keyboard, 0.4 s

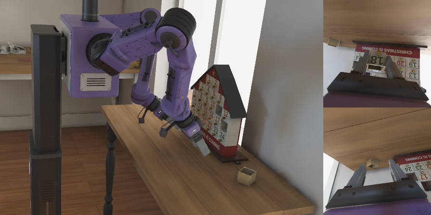R 195 590 1295, 53 82 20, -35 -1 94, 66. L 123 614 1577, 80 59 8, -10 -1 100, 49. Base. Camera 1505, 3 33 94, 100 -9 0

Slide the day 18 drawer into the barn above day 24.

L> d56 r19 s68 k3 q9 j12 x10
